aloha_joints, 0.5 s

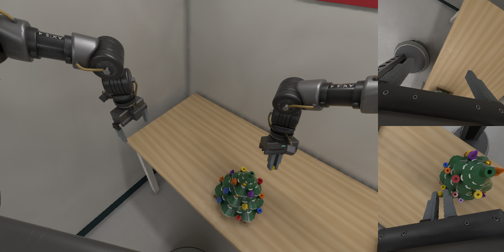R joints 99 19 -125 88 -72 25 -40, 488 -233 258, -33 -10 -94, -26 96 -1, 11. L joints 114 38 -126 110 -64 11 49, 502 300 337, 0 0 -100, 94 -34 0, 110. Torso joints 938. Base. Camera 129 15 813, 66 13 -74, 19 -98 0
[1.989, 0.659, -2.199, 1.918, -1.121, 0.189, 0.848, 1.00, 1.729, 0.330, -2.179, 1.544, -1.249, 0.435, -0.691, 0.10, 0.938, 0.000, 0.000, 0.000]

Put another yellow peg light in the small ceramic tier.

[1.990, 0.657, -2.198, 1.919, -1.122, 0.190, 0.851, 1.00, 1.667, 0.146, -2.110, 1.421, -1.253, 0.471, -0.572, 0.07, 0.938, 0.000, 0.000, 0.000]
